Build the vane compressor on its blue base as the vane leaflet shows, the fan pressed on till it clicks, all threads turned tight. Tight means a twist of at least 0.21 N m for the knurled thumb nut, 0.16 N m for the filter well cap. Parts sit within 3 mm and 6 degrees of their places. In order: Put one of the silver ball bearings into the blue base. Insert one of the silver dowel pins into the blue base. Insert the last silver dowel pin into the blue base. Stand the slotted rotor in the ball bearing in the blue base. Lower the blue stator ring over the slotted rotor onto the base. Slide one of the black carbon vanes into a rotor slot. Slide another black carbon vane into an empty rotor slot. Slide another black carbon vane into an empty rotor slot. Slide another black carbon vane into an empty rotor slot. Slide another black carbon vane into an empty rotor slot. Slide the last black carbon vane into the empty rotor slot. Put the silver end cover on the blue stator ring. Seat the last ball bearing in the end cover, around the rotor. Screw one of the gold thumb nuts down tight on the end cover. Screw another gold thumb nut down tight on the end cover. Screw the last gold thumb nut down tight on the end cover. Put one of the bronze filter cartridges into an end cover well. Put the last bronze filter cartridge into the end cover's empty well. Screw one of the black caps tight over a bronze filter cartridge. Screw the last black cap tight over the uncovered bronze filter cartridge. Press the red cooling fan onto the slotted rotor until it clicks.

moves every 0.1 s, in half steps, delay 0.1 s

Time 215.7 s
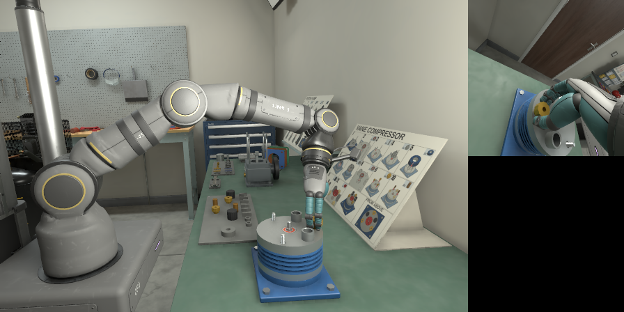C511 R541562382501600500462501408029t511518605i520559605m506560605e473497391

R499498501500342500500
R499498501500342500500t501500500
R497498503500342500500
R496500502501344499500
R496500502501360499500
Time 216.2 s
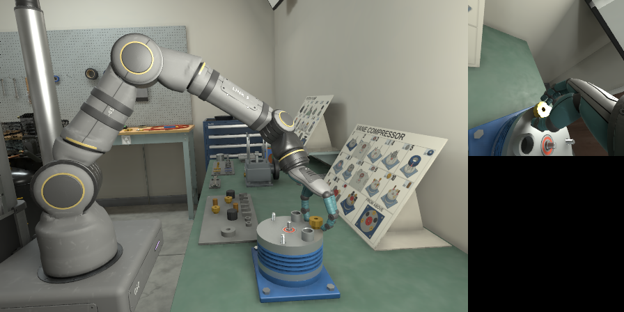C511 R541561382499600501565501424035t512515605i520563605m506563605e455478383

R499498499501380499500
R501498499501396499500
R504498496501402499500
R504498496501404499500
R506496497503406497500e517536369
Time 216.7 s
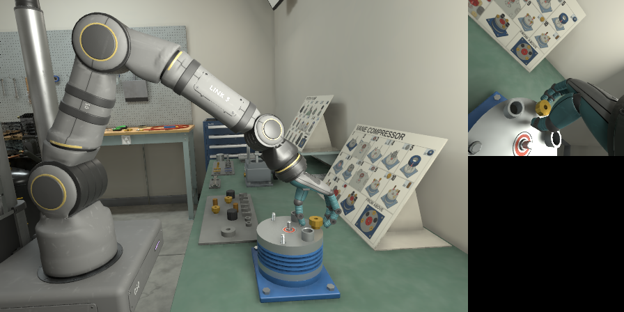C511 R540562382498600500600502502035t512515605i520563605m506563605e449474369

R506492500504398498500
R506490500504380498500
R504490498504360498500
R504492496504348498500
R503494494504344498500
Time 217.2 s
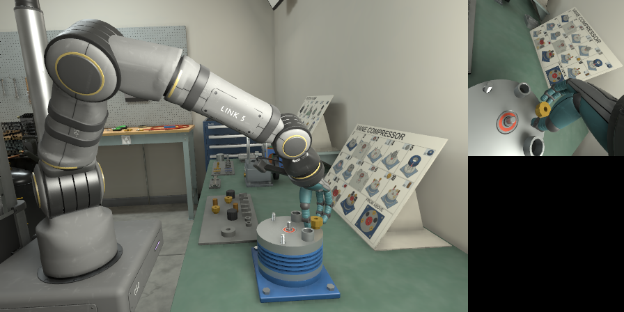C511 R540562383499600498569502572035t512515605i520563605m506563605e455486342

R501498496504344501500
R501502496503344503500t500505500i500496500m500496500
R500502497501346501500t500506500m500495500
R497504497500362503500i500496500
R496502499500408503500t500505500i500496500m500495500
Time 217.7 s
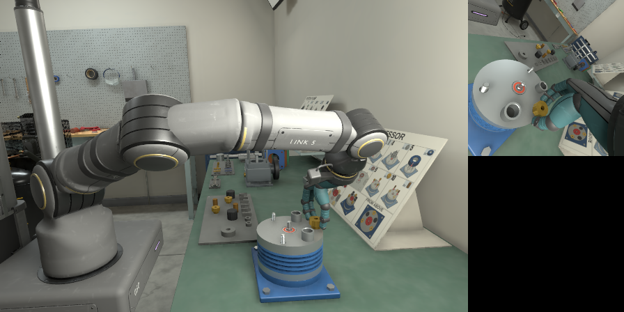C511 R541561382501600499477501597032t513517605i520562605m506562605e476511344

R494500500500452503500t500505500i500498500m500495500
Rt500502500i500501500m500495500
Rt500504499i500499500m500499500
R499500499499500501500t501509497i500497499m500498498
Rt501512497i500495499m500497498
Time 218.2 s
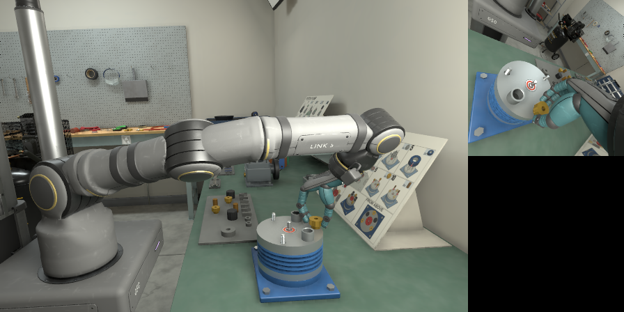C511 R541561382500600500431500572024t513521605i520559605m506556606e483518357

Rt501513497i499495499m499495498
R499498499500502500500t501514496i499495499m499494498
R499498499500536500500t502524491i499490497m499490496
R501498499500584500500t504533485i498486495m500485493
R500498500500626500500i498485495
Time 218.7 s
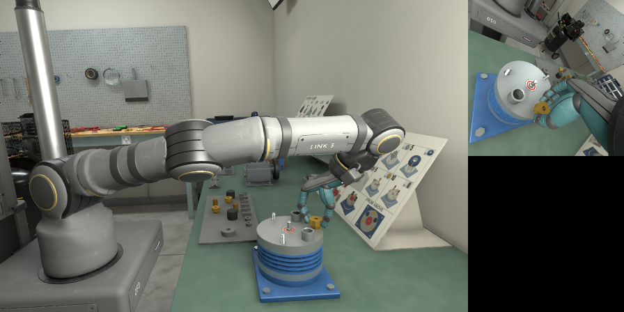C511 R541561382500600499434501575021t513523604i520557605m505556605e483517356

R500498500503648500500i498484495m500484493
R497498500503656500500
R499498501503658500500t504532485
R499498501501658501500i497485495m498485494
R499500501500656500500
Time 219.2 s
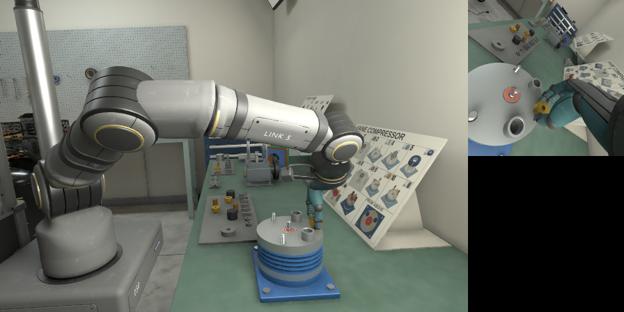C511 R541562382499600499526501596020t512523604i521555605m506556604e463498337

R500502500500642500500
R500502500500624497500
R500502497500606497500
R500500497500598497500e478462622
R501500499500592500500
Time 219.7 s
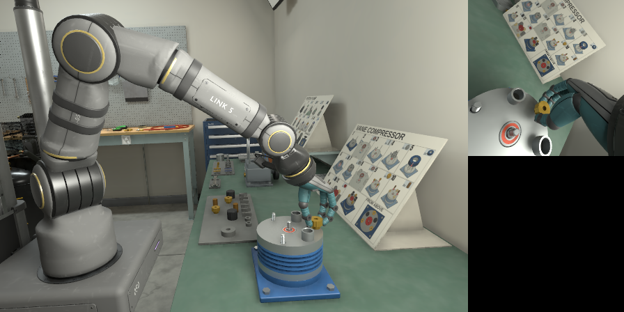C511 R540562382499600500595501531019t511524604i520556605m504556605e450476358

R501500499500590500500
R501500499497592500500
R503500497497610500500
R503500497497630500500
R503500497497648500500
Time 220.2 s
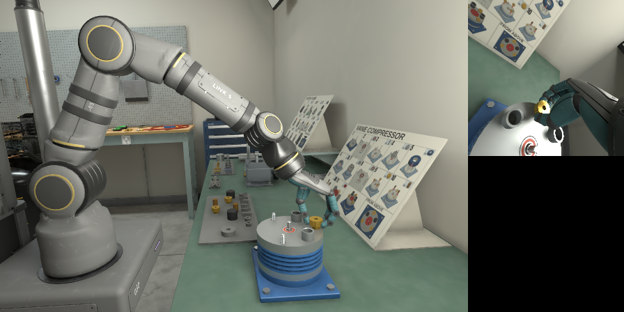C511 R540562382499600502594502465019t512524604i520556605m504556605e449474377

R503500497494654500500
R501500496496656502500
R501500496496656502500
R500500497497658503500
R500500497497652503500
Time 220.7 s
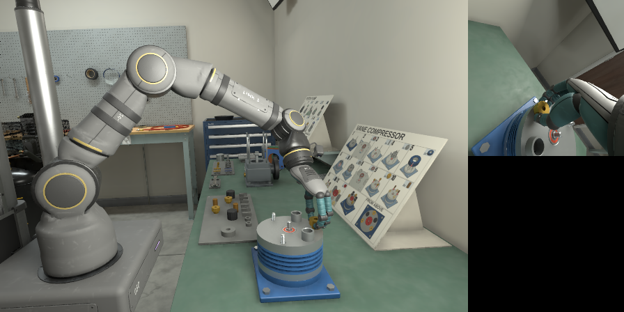C511 R541561382501600502525502403019t512523604i520555605m504555605e463486389

R499500499497616503500
R499500499499572501500t505527489i498488496m500488495
R499500499500534503500t502511497i499496499m500495498
R499498499500516503500t500499500i500501500m500501500
R499498499500500503500t500499500
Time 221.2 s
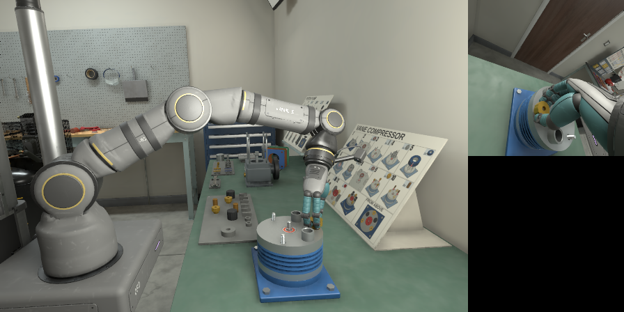C511 R541562382501600500442501419020t511523604i520555605m504555605e477503390

R499500499500484500500t501499500i500502500m500502500
R499500499500444500500t501499500i500503500m500502500
R500500500500402500500t501495500i500505500m500505500
R500498500500370500500t501494499i500506500m501506500
R499498501500356500500i500504500
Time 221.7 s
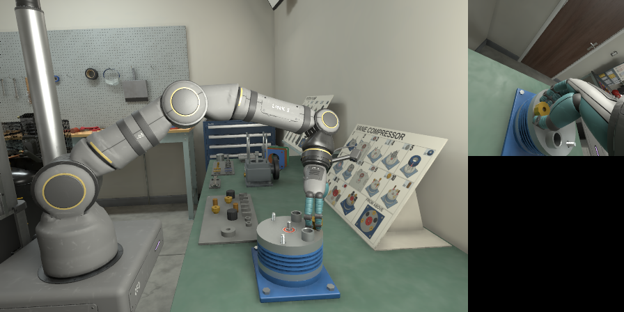C511 R541562382501600500453501412026t512519604i520558605m504558605e473498392

R497498500500352500500t501498500
R497498500500352500500
R499498501500352500500t500501501
R499498501500354500500
R499498501501366499500t500501500
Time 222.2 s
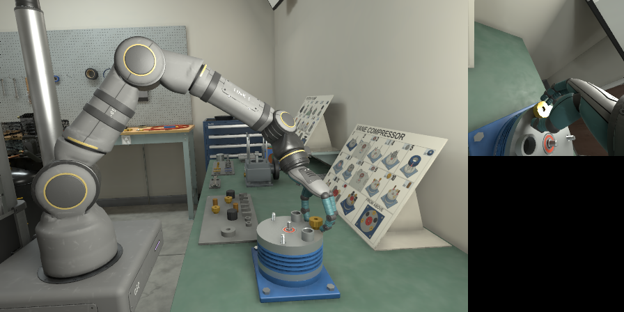C511 R541562382500600501559501420036t513514604i520563605m505563605e455479386

R499498499501380499500
R501498499501392499500
R503498497501400499500
R504498496501404499500
R504498496501406499500e514524378
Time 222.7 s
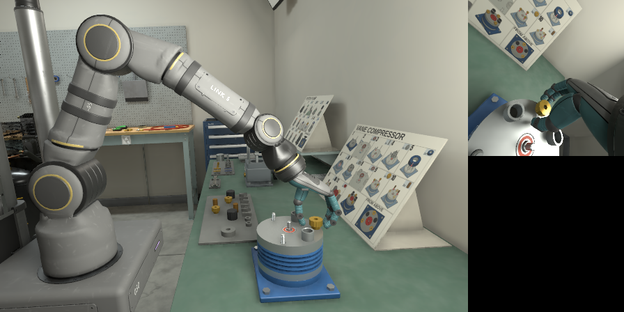C511 R540562382498600500600502494035t513515604i520563605m505563605e448474373

R504496498503394500500
R506492500504376498500
R506488500506360497500
R506488497507354498500
R504492496506352500500
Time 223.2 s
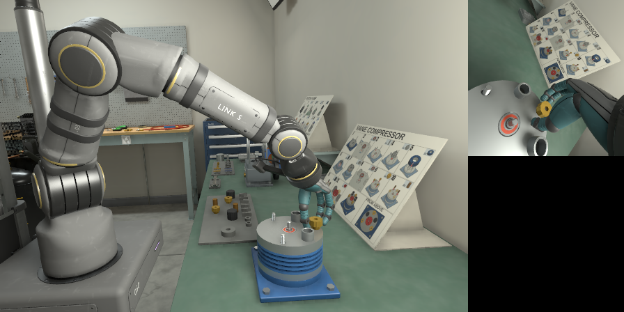C511 R540562383498600498574503567035t513515604i520563605m505563605e454484345

R503496494504352501500t500501500i500499500m500499500
R501500496503352500500t500505500i500496500m500496500
R500500494501356501500
R498502496501392501500i500496500m500496500
R497502497502436504500t500504500i500496500m500496500
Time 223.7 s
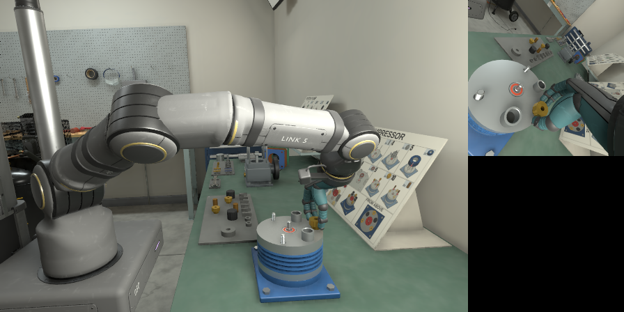C511 R541561382501600499478501598029t513518604i520560605m505560605e473507342

Rt500504500m500496500
Ri500496500m500496500
Ri499500500m500499500
Rt501515496i499494499m500494498
Rt503528489i498488496m500488495
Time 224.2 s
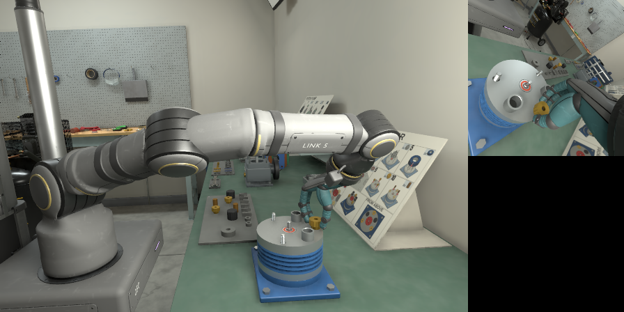C511 R541562382500600500452500588022t512522604i520557605m505557605e479513349

Rt504533485i498484494m500485493
Rt504531486
R500498500500504500500t504532486i498483495m499483493
R500498500499538499500
R500498500499584499500t504532485
R500498500500624500500
R500498500501644501500
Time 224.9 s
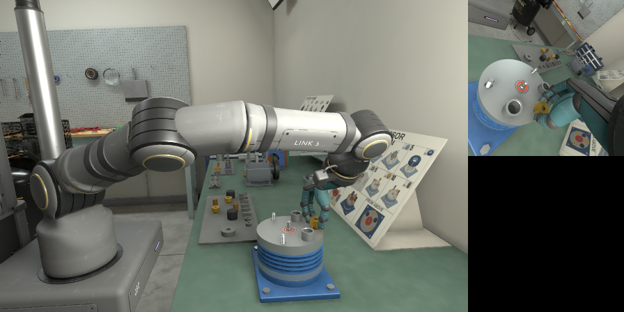C511 R541562382500600499477501597019t513523604i521555605m505556605e476510344

R500500500501650501500
R500500500500650500500
R500502500500648500500
R499504499500648500500
R499504499499634499500
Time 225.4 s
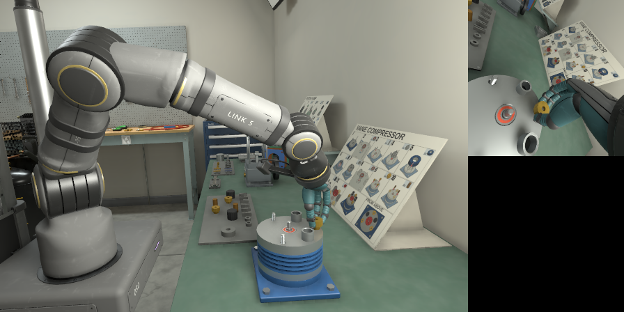C511 R541562382498600499566502575019t512523604i521555605m505555605e456487342

R500502497500614497500
R500500497500598497500
R500502497500592500500e487482604
R500502500500596500500
R501500499497602500500
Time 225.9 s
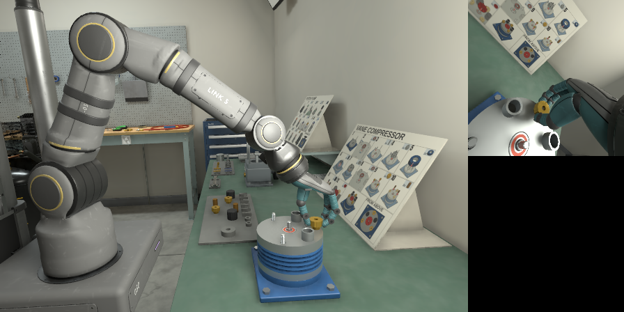C511 R540562382499600501600501502019t512524604i521555605m505556605e448474370

R501500499497614500500
R503500497496628502500
R501500499494626500500
R501500499494612500500
R500500497496594502500
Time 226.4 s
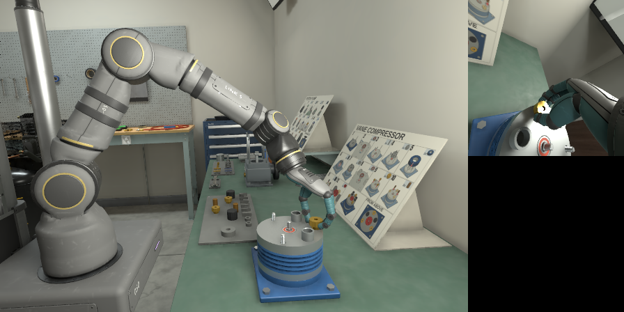C511 R541562382500600502563502423019t512523604i521555605m505555605e453477384

R500500497499584501500
R500500497499564501500
hold
R500500497499516501500t507533485i497484494m499484493
hold
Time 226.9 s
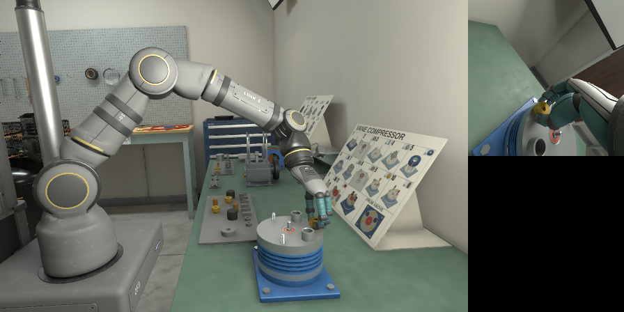C511 R541562382501600501521501402019t510523604i521554605m505556605e461484390

hold
hold
R500500497499518501500
R500500497499536501500
R500500497499552501500
R500500497499554501500
